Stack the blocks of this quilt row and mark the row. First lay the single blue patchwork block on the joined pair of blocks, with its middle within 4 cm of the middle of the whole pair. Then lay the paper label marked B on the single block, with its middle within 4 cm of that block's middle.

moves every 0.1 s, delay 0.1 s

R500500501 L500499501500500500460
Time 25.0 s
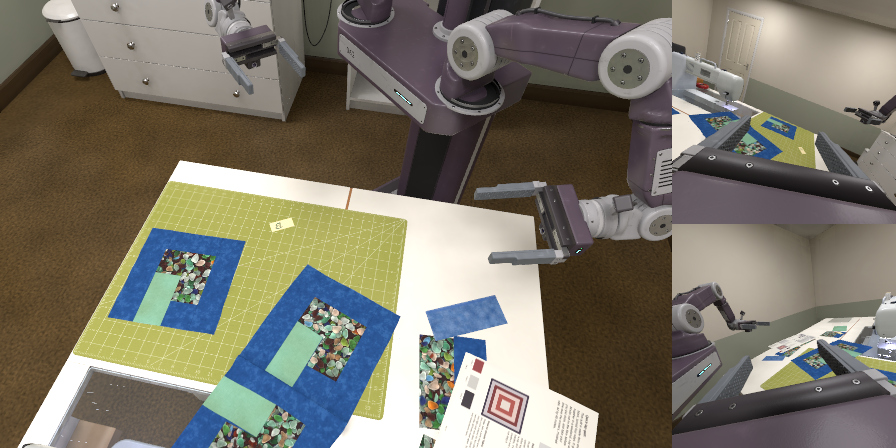C555 R466637438553507415415495447110e458576503 L556645352400507498497489599110e604588384

L494503499502501497460
L486509496505503493460
L479514493508505489460
L474517492509505487460
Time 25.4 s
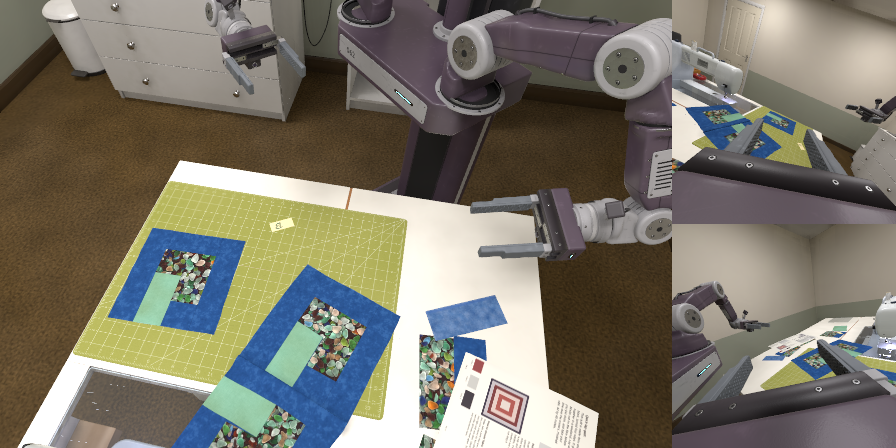C555 R466637438553507415415495447110e458576503 L551648350401516503500482598052e599587381

L472519491509504485472
L471520490509504484500
L471520490508503483500
L470521490507502482500
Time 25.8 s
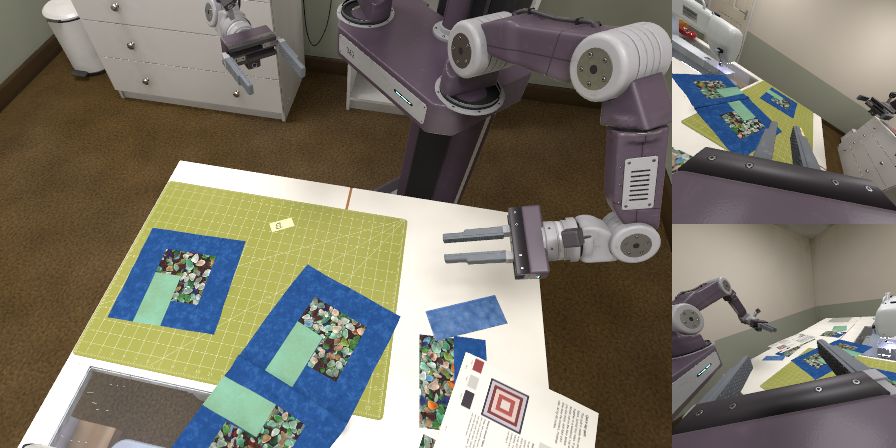C555 R466637438553507415415496447110e458576503 L538657346408537514501468595024e587585377

L469521489506501482500
L467522487504500482500
L465522486502499481500
L462523485501498481500
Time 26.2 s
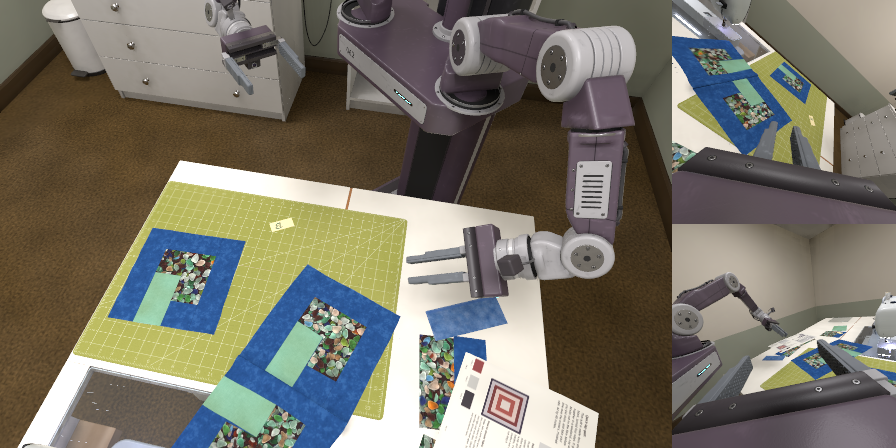C555 R466637438553507415415496447110e458576503 L524667340422560518493462592024e573584375

L459522485499496482500
L456522485497495483500
L454520485495494485500
L453519486493494487500
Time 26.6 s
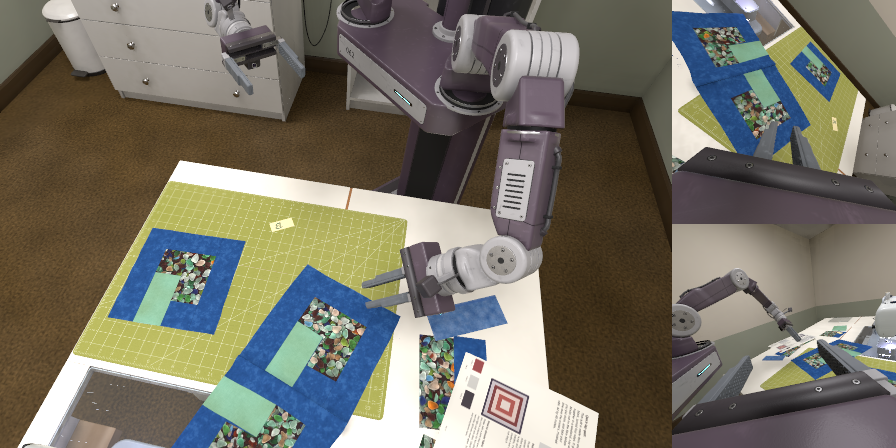C555 R466637438553507415415496447110e458576503 L505677333438578513479468592024e556585374

L452517488492493490500
L450515489491492493500
L449514492491492495500
L449513495491493496500
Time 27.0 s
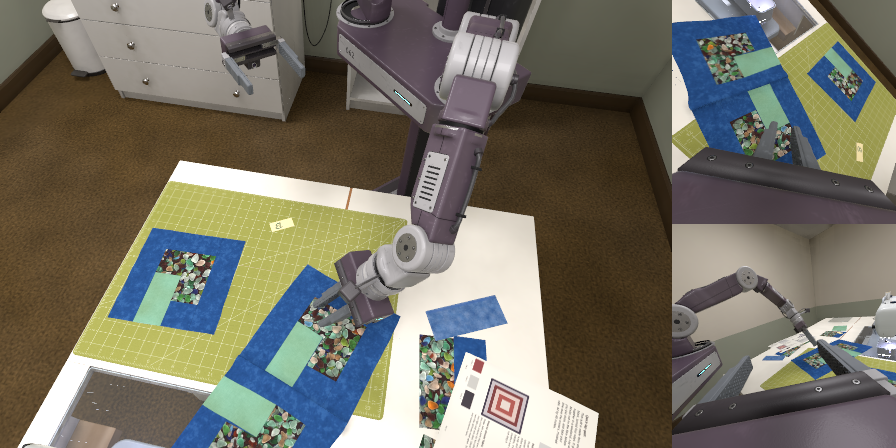C555 R466637438553507415415496447110e458576503 L483685329448585498466482592024e540589378

L448511498491493499500
L447510500490493501500
L448510504490493502500
L448512507491494504500
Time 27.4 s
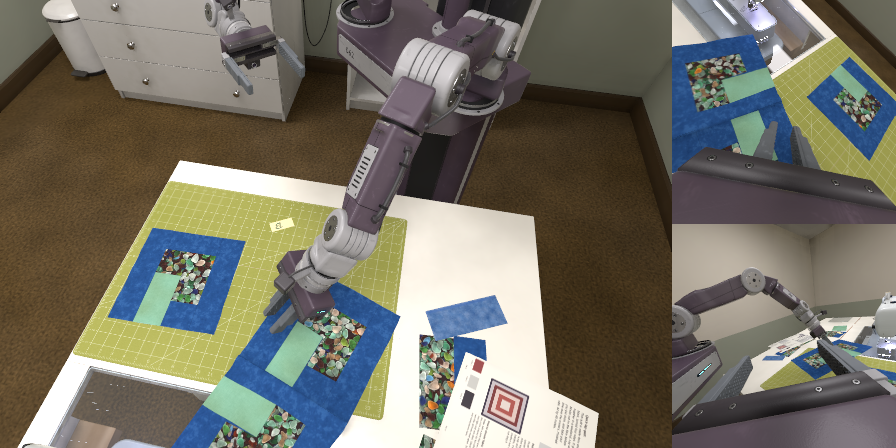C555 R466637438553507415415496447110e458576503 L460690329450584481457494590024e526596383

L448512510492494506500
L449511513492494507500
L452510513493496507500
L457510510496498506500
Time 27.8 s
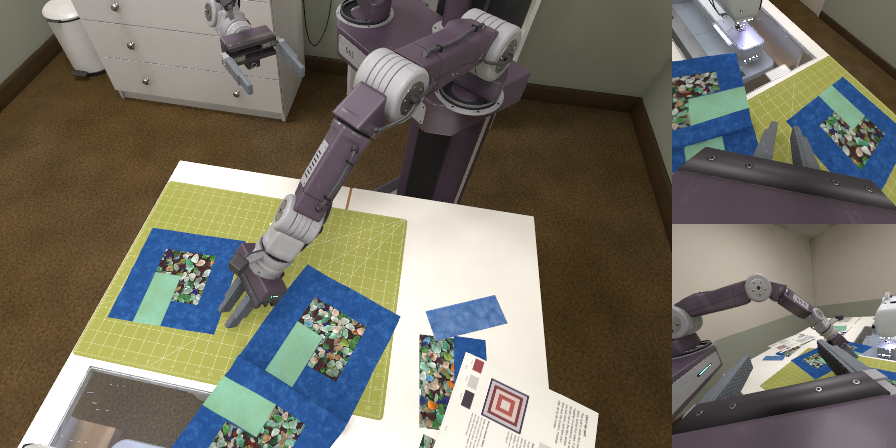C555 R466637438553507415415496447110e458576503 L438695334444577469451499587024e514606390

L467513505498499504500
L480517501498499502500
L492515498499499500500
L498507499499499500500
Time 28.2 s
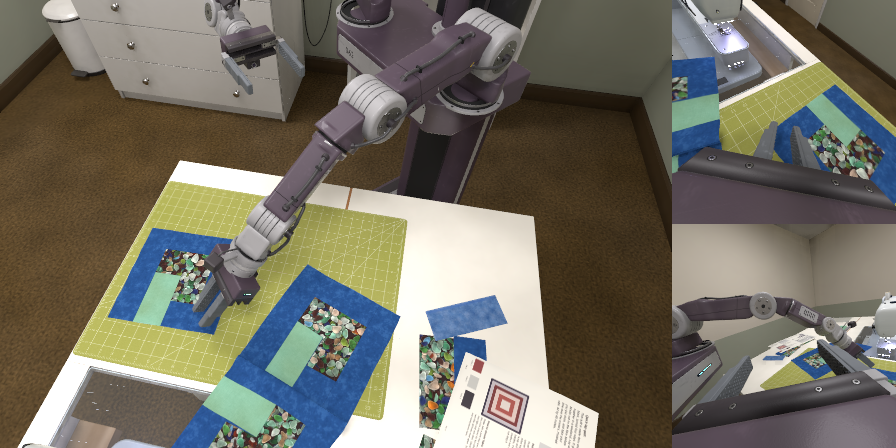C555 R466637438553507415415496447110e458576503 L428702335443575467449500586024e511621393

hold
hold
hold
hold
hold
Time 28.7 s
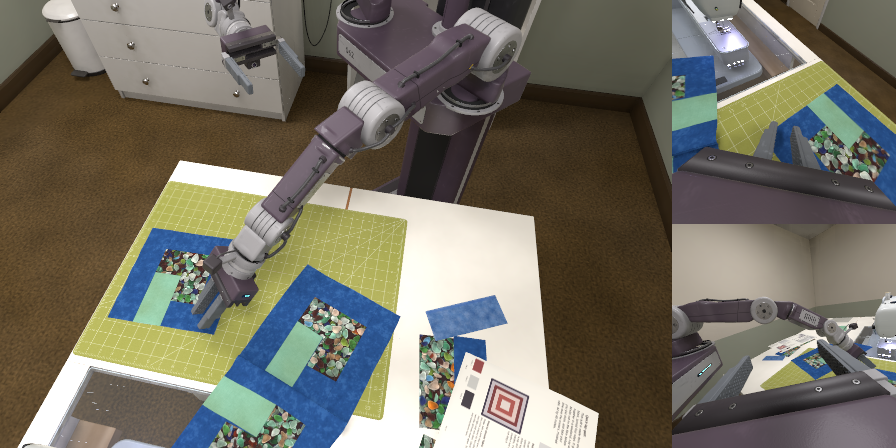C555 R466637438553507415416496447110e458576503 L427702335443575466449500586024e511621394

L504499500
hold
L502498501
hold
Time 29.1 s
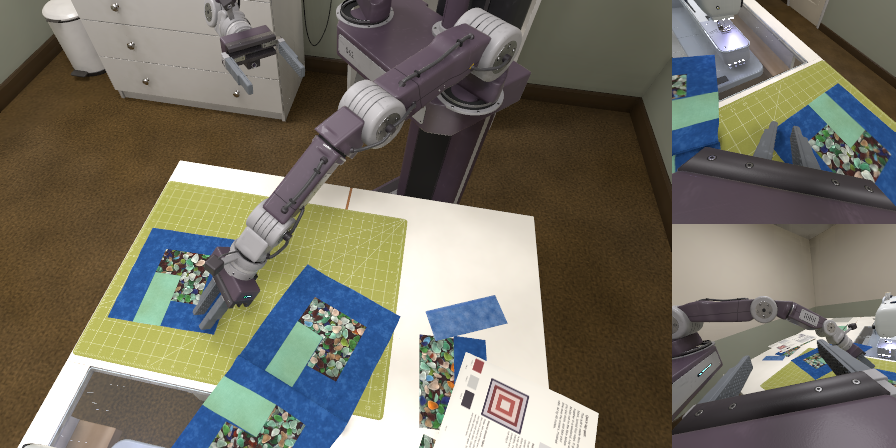C555 R466637438553507415416496447110e458576503 L428702335443575466449500586024e511620393

hold
hold
L501501500
L500503499
L499503499
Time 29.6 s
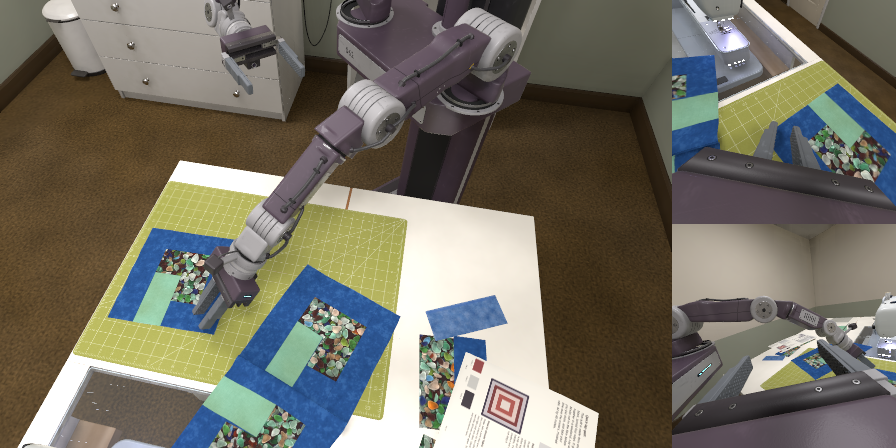C555 R466637438553507415416496447110e458576503 L428703335443575466449500586024e511622393

L499503500
L499503500
L499504500
L500503500
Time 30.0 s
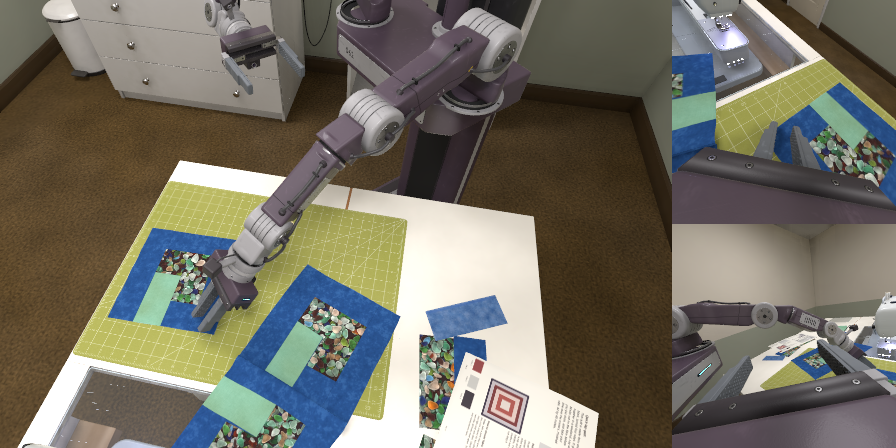C555 R466637438553507415416496447110e458576503 L427705334443575466449500586024e511628394

L501503500
L501503501
L501502501
L502503501
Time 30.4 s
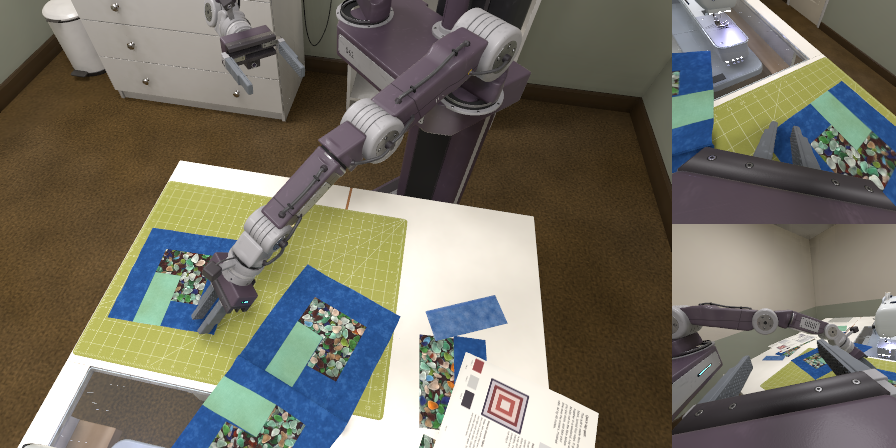C555 R466637438553507415416496447110e458576503 L426706334443575466449500586024e512632394

L502499501
hold
hold
hold
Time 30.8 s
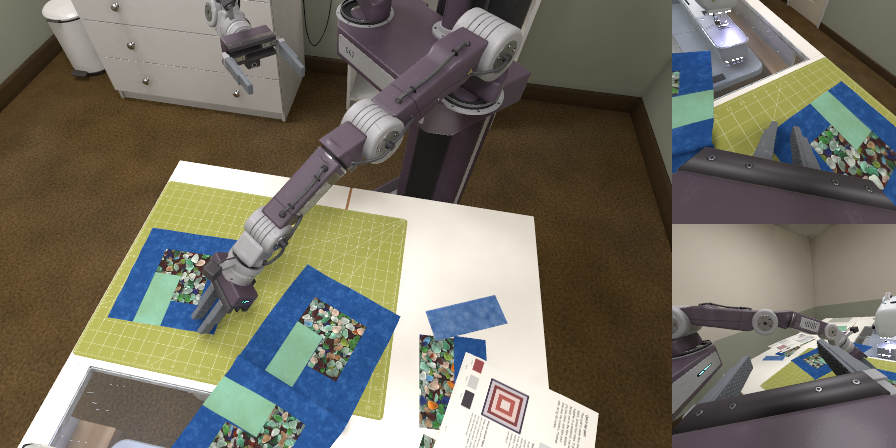C555 R466637438553507415416496447110e458576503 L427706334443575466449500586024e512631394

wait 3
L502500501
hold
hold
L502500501500500500490
L502500501500500500490
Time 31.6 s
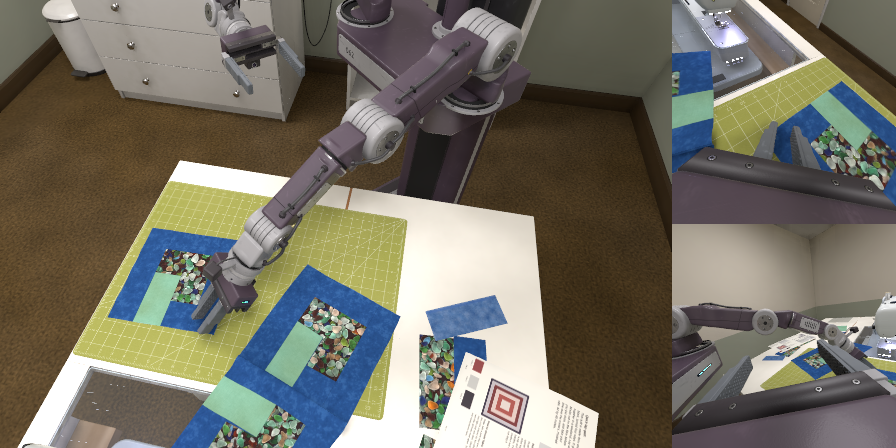C555 R466637438553507415416496447110e458576503 L427706334443574466449500586024e512631394

L502500501500500500490
L501500501500500500490
L501500501500500500493
hold
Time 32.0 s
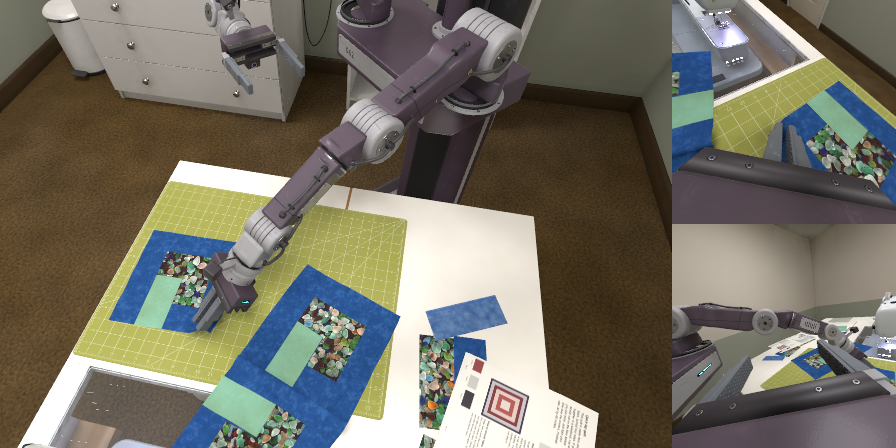C555 R466637438553507415416496447110e458576503 L426706334443574466449500586005e512631394

L502500501500500500495
hold
L504497500
L507495498
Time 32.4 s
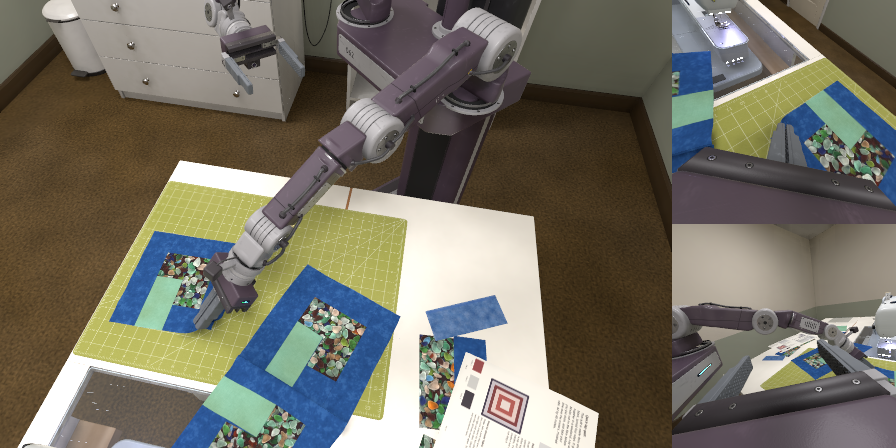C555 R466637438553507415416496447110e458576503 L427706334443574466449500586001e512629394

L508491496
L509489495
L510489495
L510490496
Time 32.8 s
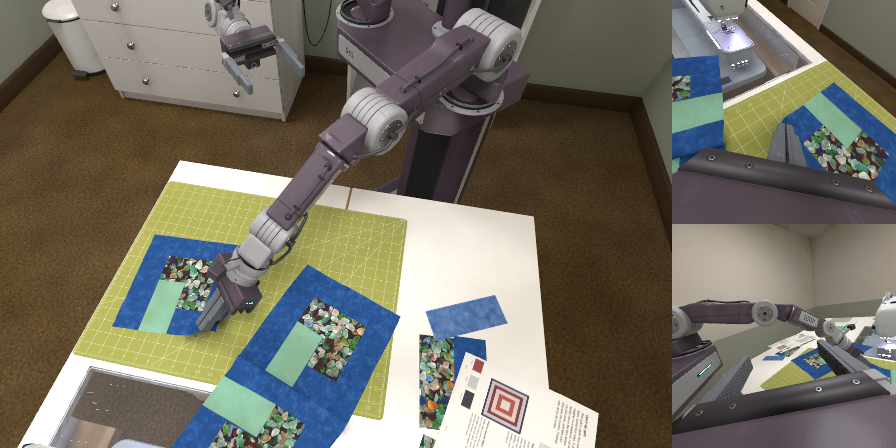C555 R466637438553507415416496447110e458576503 L430702332443574465449500586001e512622392

L506494498
hold
hold
hold
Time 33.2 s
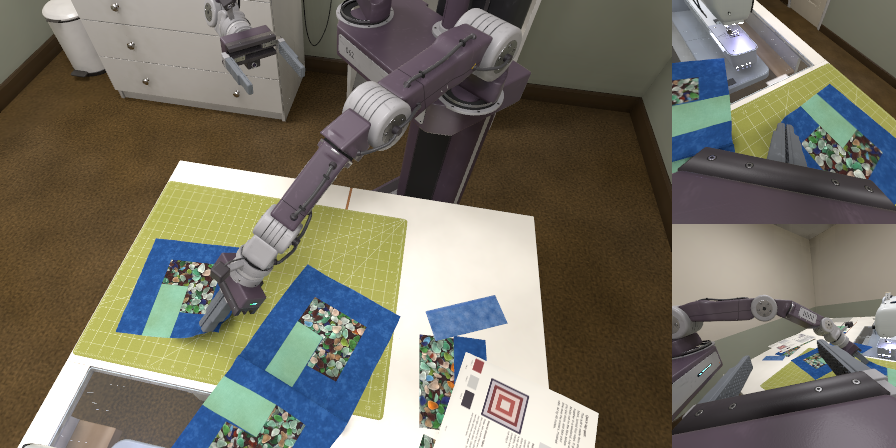C555 R466637438553507415416496447110e458576503 L431701331443574466449500586001e513620391

hold
hold
L501498501
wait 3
L508497497500499500500
L516496492501498499500
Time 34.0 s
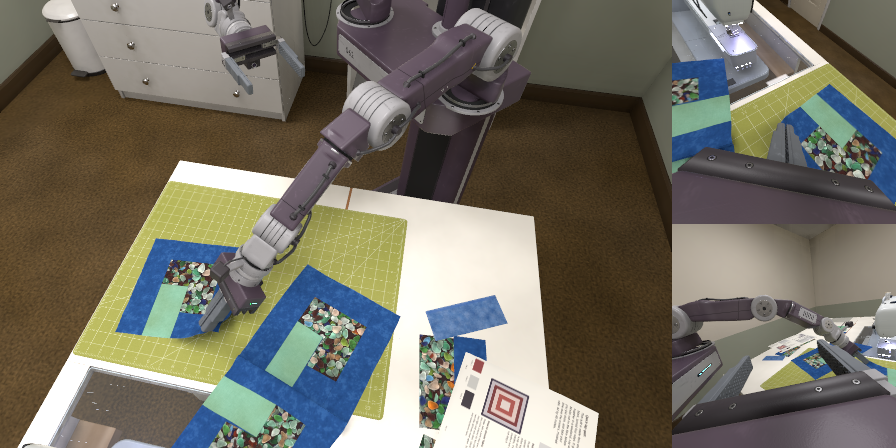C555 R466637438553507415416496447110e458576503 L431701331443574466449500586001e513618391

L523495486501497499500
L528496482500497499500
L533497479500496500500
L538499477501496499500
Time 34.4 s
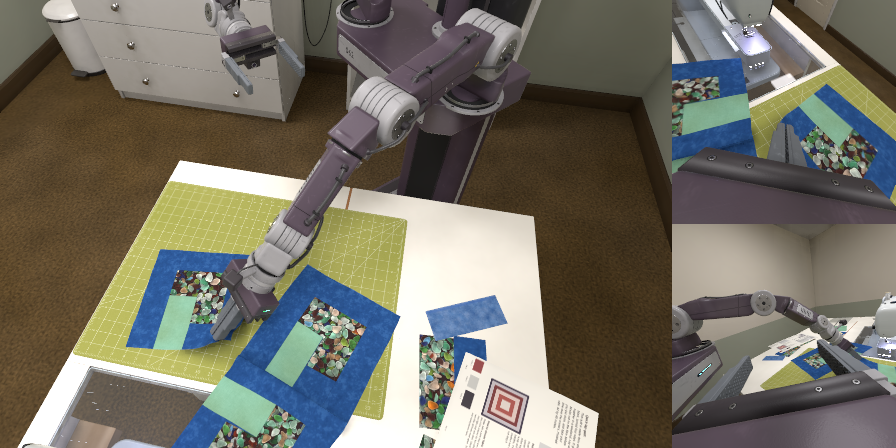C555 R466637438553507415416496447110e458576503 L441699324445575464445500584001e517613386

L541499474501496499500
L542500474501495499500
L542499474500495499500
L542499474500495499500
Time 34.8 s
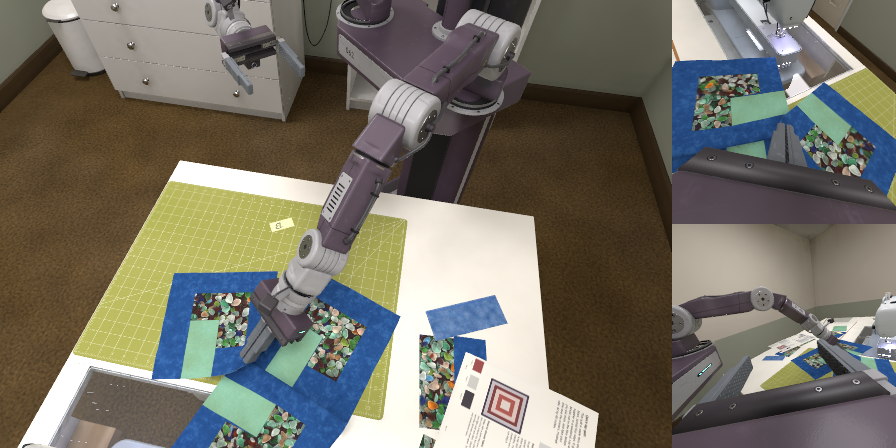C555 R466637438553507415416496447110e458576503 L458700312448576461440499580001e526611380

L542499474500495499500
L542500474500495499500
L542500473500495499500
L541499474501495499500
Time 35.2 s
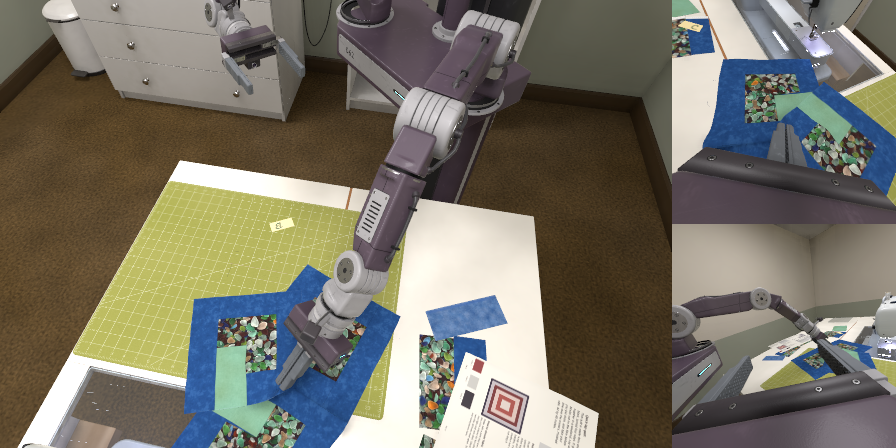C555 R466637438553507415416496447110e458576503 L476700300452577458434500575001e535611374

L539498475500495499500
L537499476500495500500
L531504480500496500500
L524509485500497499500
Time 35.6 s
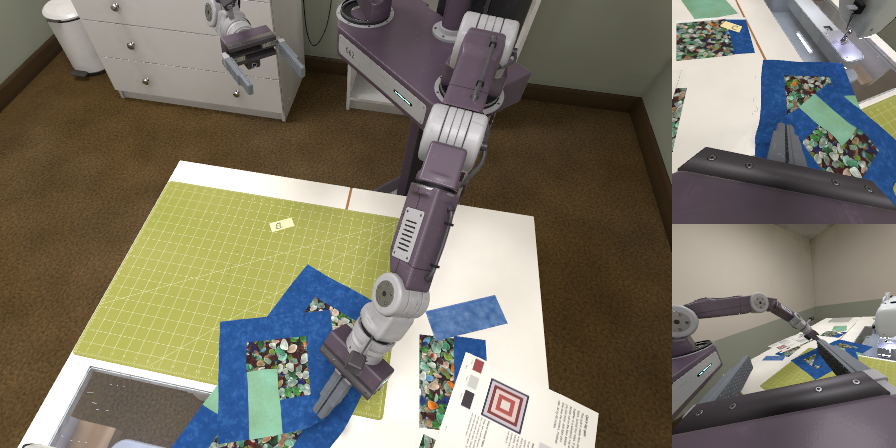C555 R466637438553507415416496447110e458576503 L492700288455578456429499571001e543617371

L516512490
L509512494
L504507498499499500500
hold
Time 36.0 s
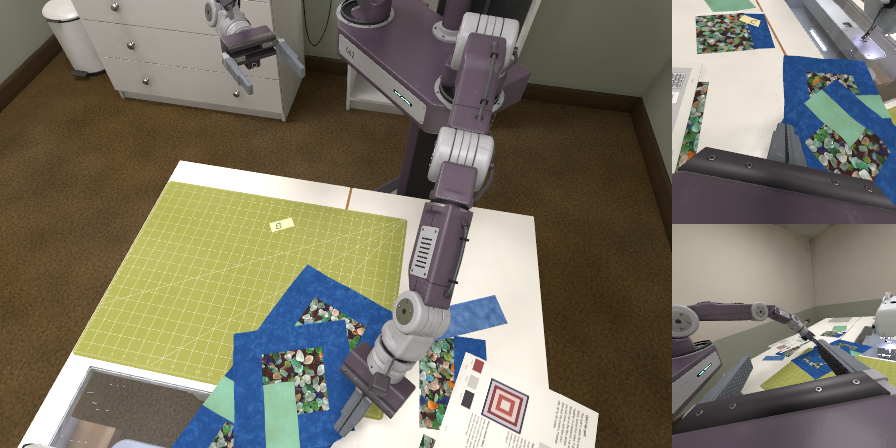C555 R466637438553507415415496447110e458576503 L498705284457578455428500569001e545625370

hold
hold
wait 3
L500498501
hold
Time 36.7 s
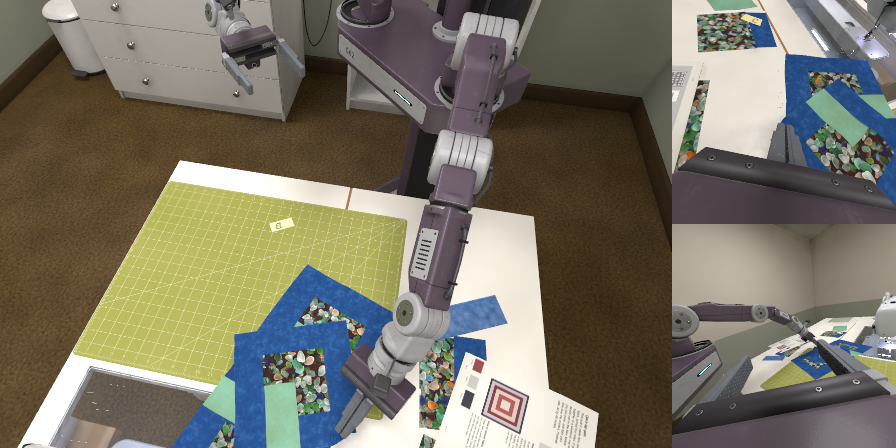C555 R466637438553507415416496447110e458576503 L498705284457578454428500569001e545625370

L500499502
hold
hold
L500498501500500500537
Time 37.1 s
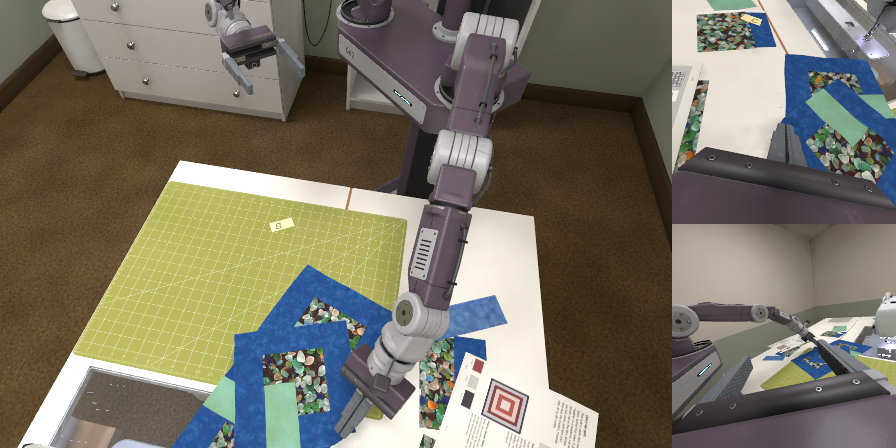C555 R466637438553507415416496447110e458576503 L498705284457578454428500569001e545625370

hold
hold
hold
L500496502
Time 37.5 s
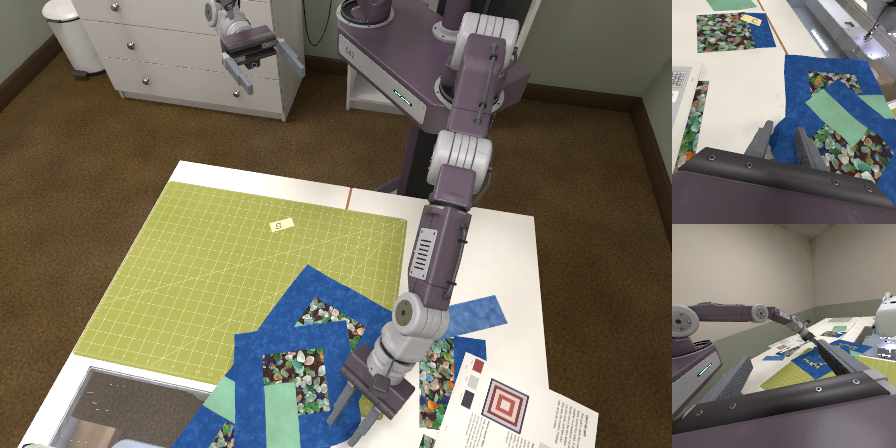C555 R466637438553507415416496447110e458576503 L498705284457578454428500569038e545626370

L499483506500501500500
L497470512501504499500
L492468526501507498500
L487474539501508498500
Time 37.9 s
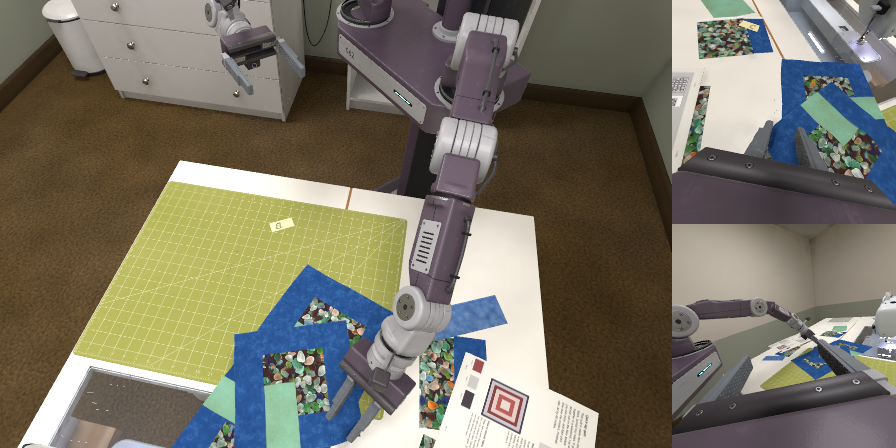C555 R466637438553507415416496447110e458576503 L496697287456579456430501572038e544610370

L484485549502509498500
L483495554502509498500
L482500556502509497500
L482501557502509497500
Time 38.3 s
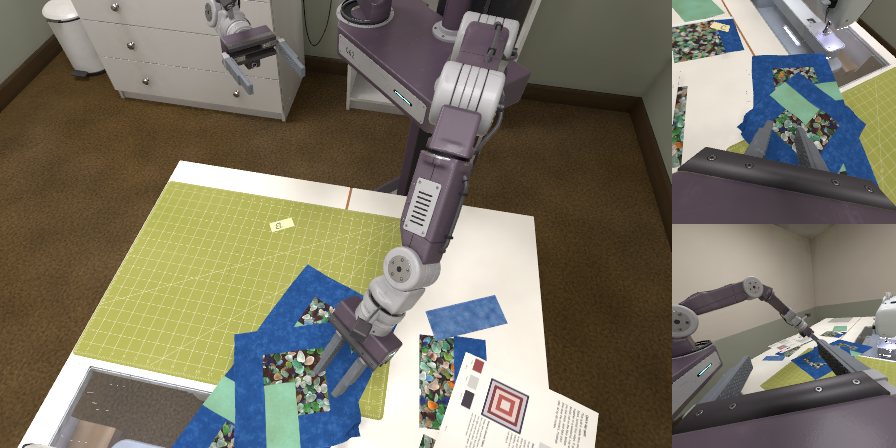C555 R466637438553507416416496447110e458576503 L490692307454580463439502579038e539592377

L482500558502510498500
L483500558502510498500
L483501557502509498500
L482501557502509497500
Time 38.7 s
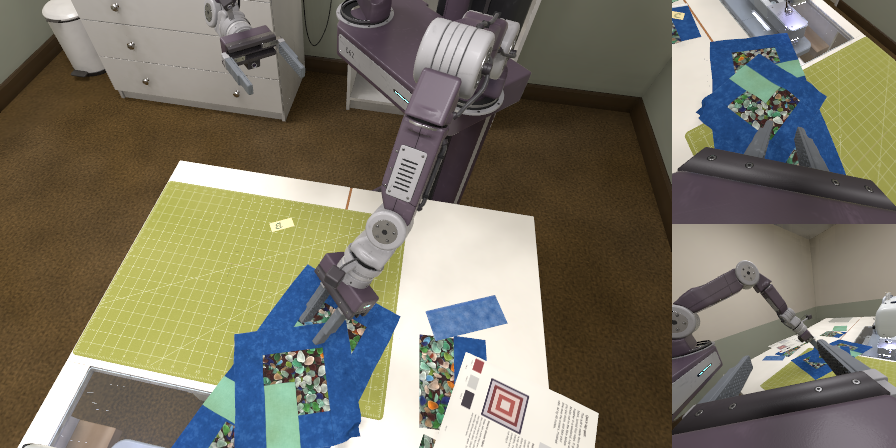C555 R466637438553507416416496447110e458576503 L482692331452583471450502587038e533583384

L482501557502510497500
L482501557502510498500
L482501557502509498500
L483500556502509498500
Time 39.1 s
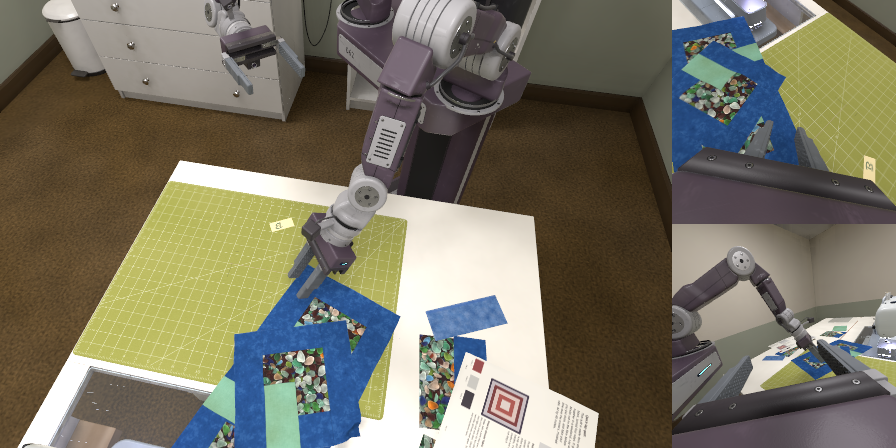C555 R466637438553507416416496447110e458576503 L474692354452585478462502593038e526578394

L483500556502510498500
L483501556502510498500
L483503556502510498500
L484506553502510498500
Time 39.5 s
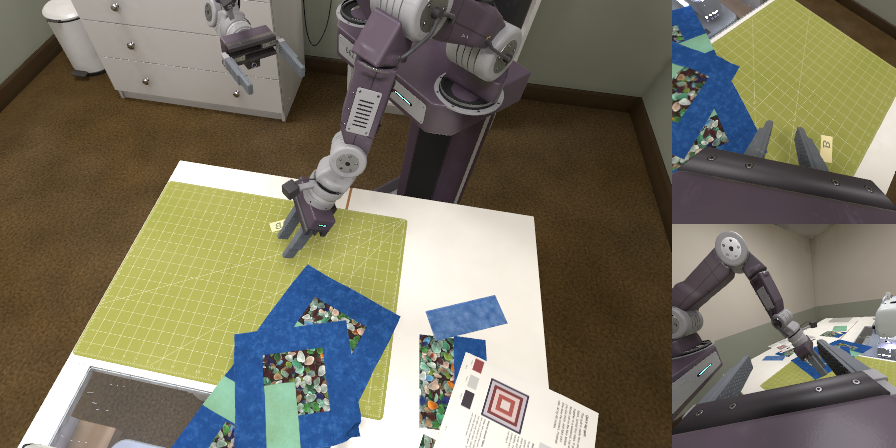C555 R466637438553507415416496447110e458576503 L467693378453587487475502597038e519575404

L486516545502508498500
L490525535502506499500
L493526524501504500500
L496521515501503500500
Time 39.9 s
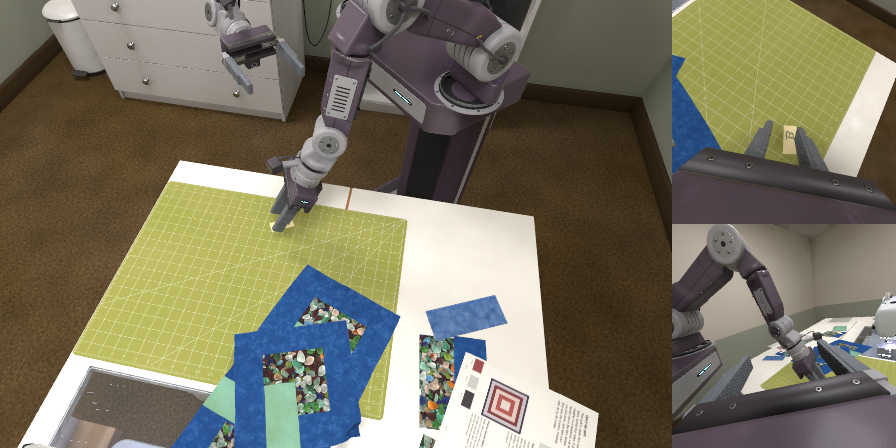C555 R466637438553507415415496447110e458576503 L461701395454589493485500599038e511581410

L499511508
hold
L501499501
hold
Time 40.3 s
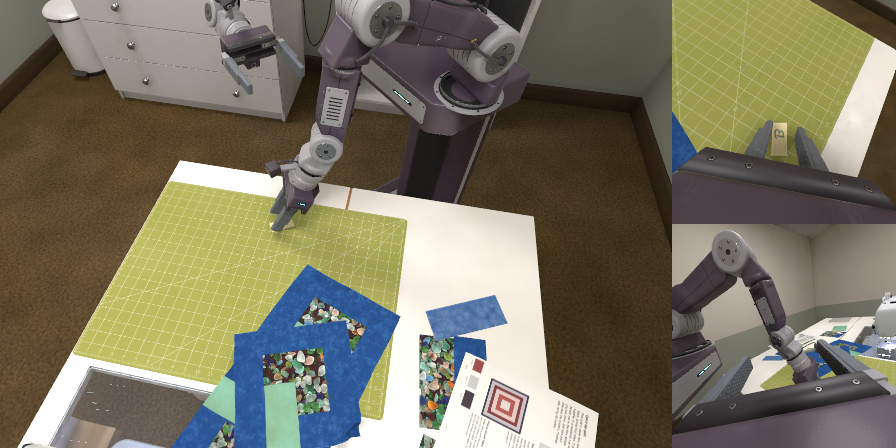C555 R466637438553507415416496447110e458576503 L460705398454589494487500599038e509584410

hold
hold
L501500500
L501500499
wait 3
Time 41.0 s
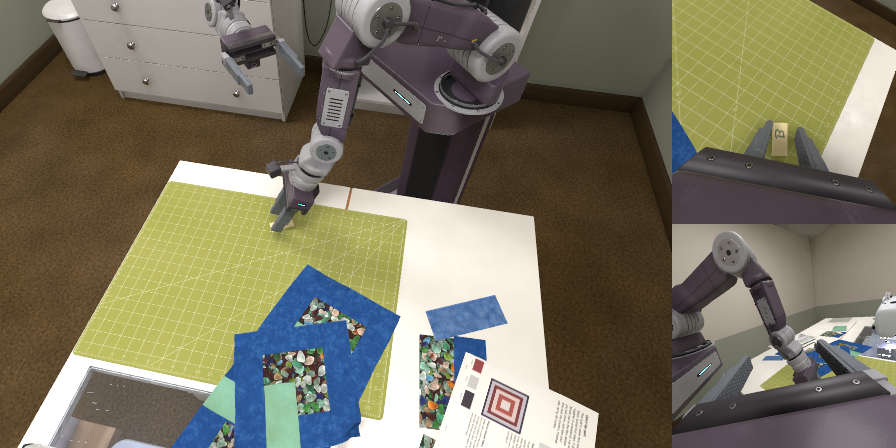C555 R466637438553507415416496447110e458576503 L460705397454589495487500599038e509584410

L501500501
L502501500
L502503500
L502503500
L501503500
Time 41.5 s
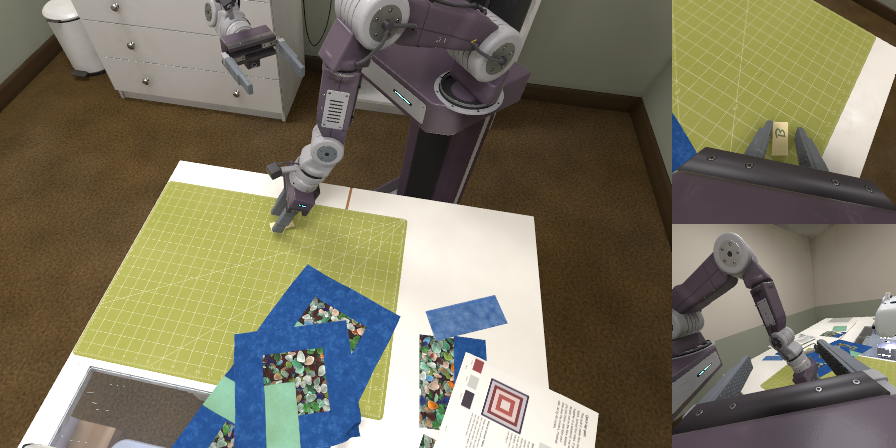C555 R466637438553507415416496447110e458576503 L461706398454589495488500599038e509585410

L501503500
L501503500
L501499500
hold
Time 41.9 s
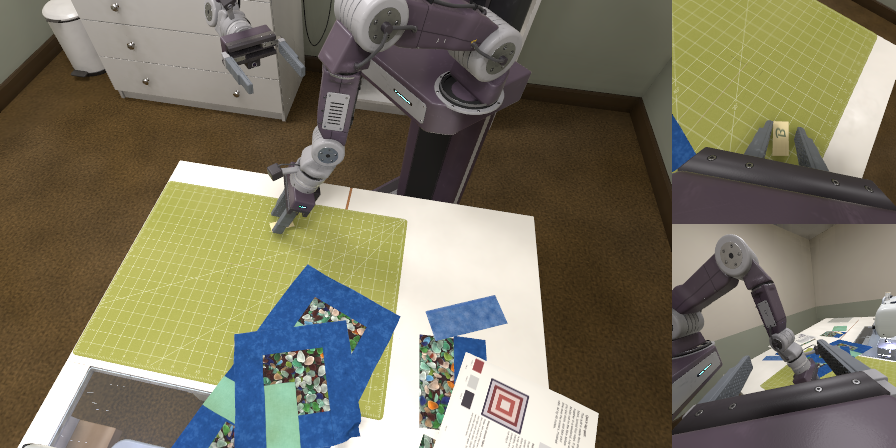C555 R466637438553507415416496447110e458576503 L461707397454589494487500599038e509586409

hold
hold
L501499501
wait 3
L501500500
hold
hold
L501500500500500500474
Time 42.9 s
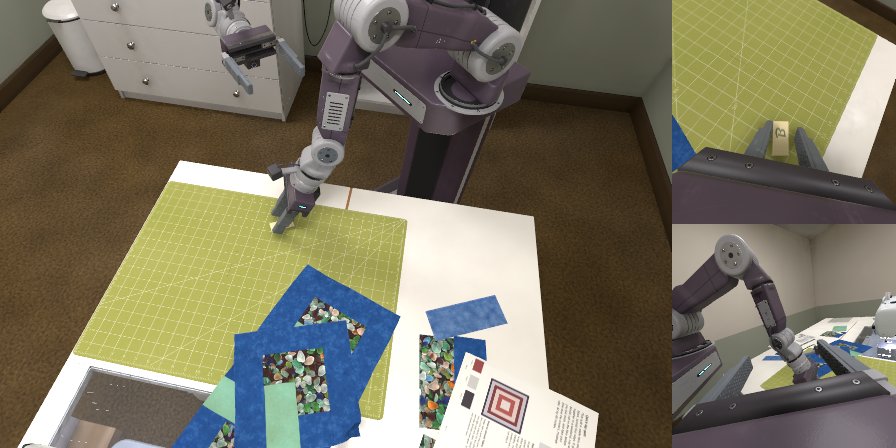C555 R466637438553507415416496447110e458576503 L461707397454589494487500599038e509585410

hold
hold
hold
hold
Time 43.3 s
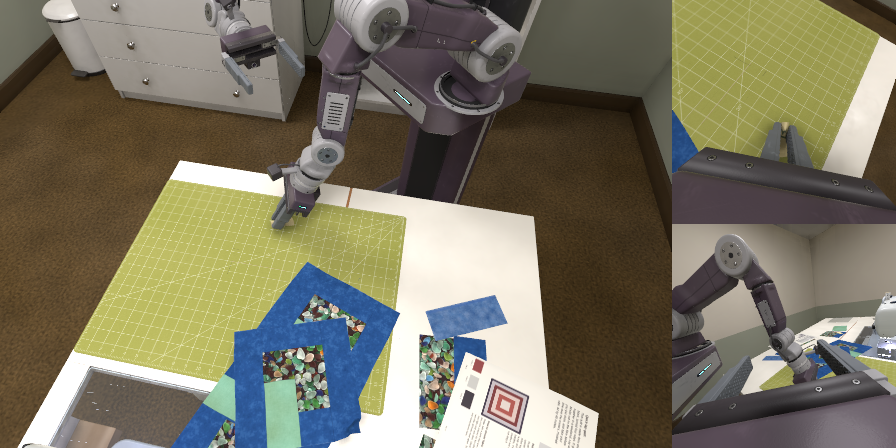C555 R466637438553507415416496447110e458576503 L461707397454589494487500599012e509585409

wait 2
L501499500
L501496500
L501492498
L501488497
L501486497
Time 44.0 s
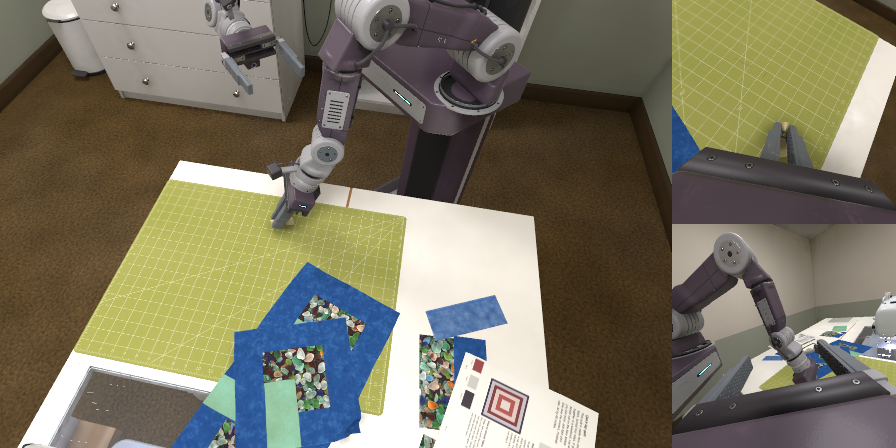C555 R466637438553507415416496447110e458576503 L461705397454589494487500599012e510583410

L501486497
L502489497
L501493498
hold
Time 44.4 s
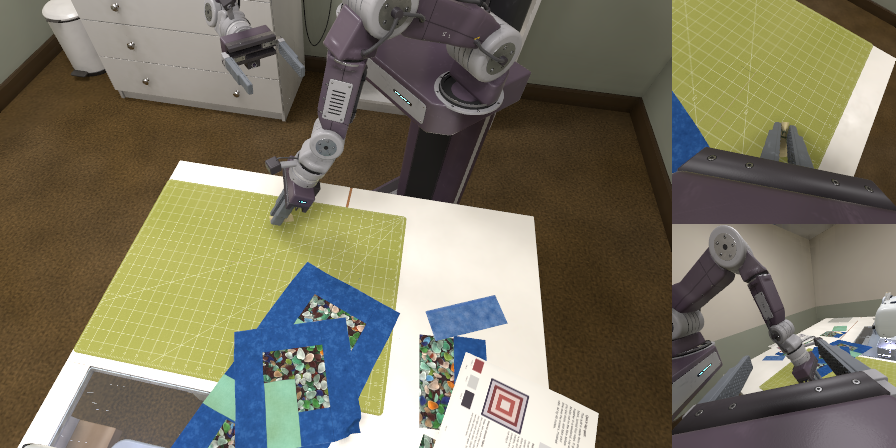C555 R466637438553507415416496447110e458576503 L461700395454589494487500599012e512579410

hold
hold
L503493490500498500500
L504486479499496501500
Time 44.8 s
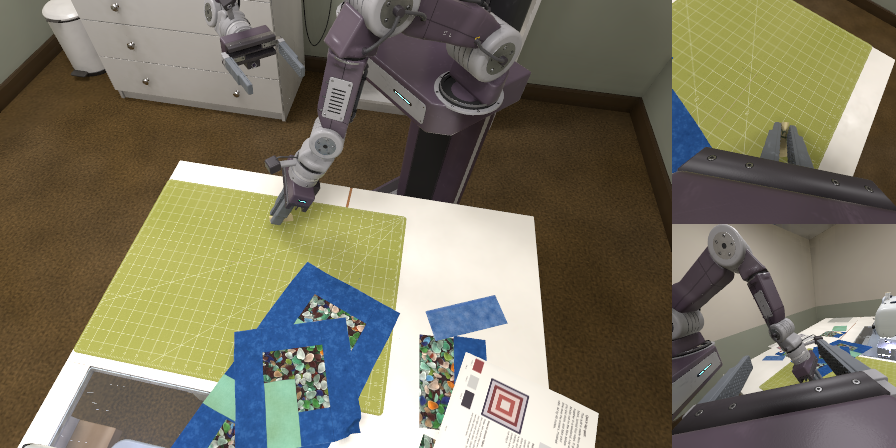C555 R466637438553507415416496447110e458576503 L461698394454589494486500599012e513579409

L506484468499495502500
L507486459499494502500
L507492452499493502500
L507497449499493502500
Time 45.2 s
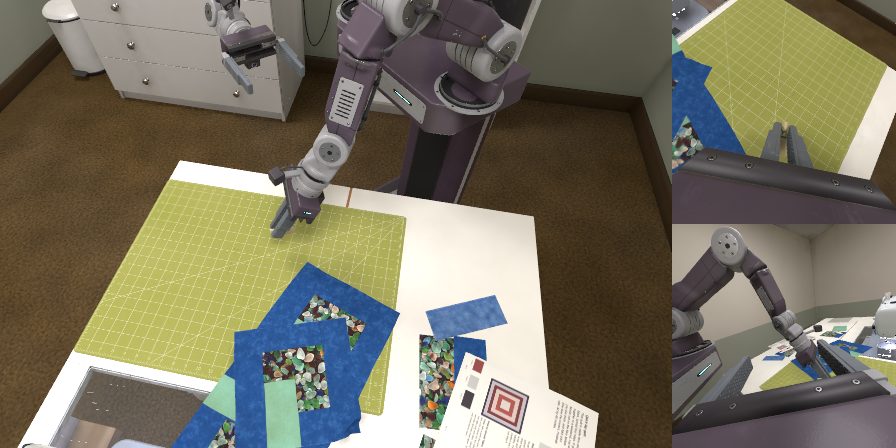C555 R466637438553507415415496447110e458576503 L463693377453587489478500597012e519577402

L508499448499493502500
L508498447499493502500
L508498447499493502500
L508498447499494502500
